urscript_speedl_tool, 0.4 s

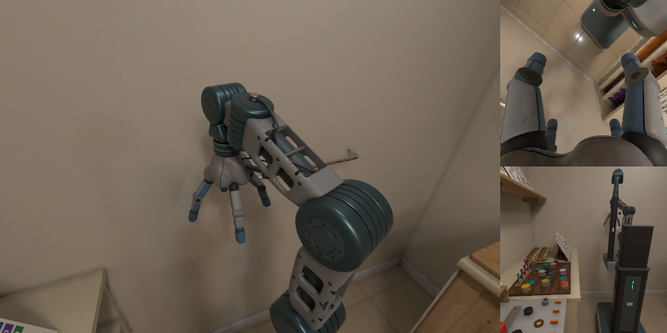R -47 377 431, 0 100 0, -96 0 -29, 160, tips 0 -93 158, 93 0 158, 0 93 158, -93 0 158. Base. Head -17 31. Camera 1591, 0 51 86, 100 0 0

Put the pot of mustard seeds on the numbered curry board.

speedl(in_tool([-0.001, 0.000, -0.001, 0.00, 0.00, 0.00]), a=5)
rq_move(0)
set_thumb([0.000, 0.000, 0.000])
set_index([0.000, 0.000, 0.000])
set_middle([0.000, 0.000, 0.000])
set_ring([0.000, 0.000, 0.000])
set_base([0.031, 0.001, 0.142])
set_head([0.00, 0.00])
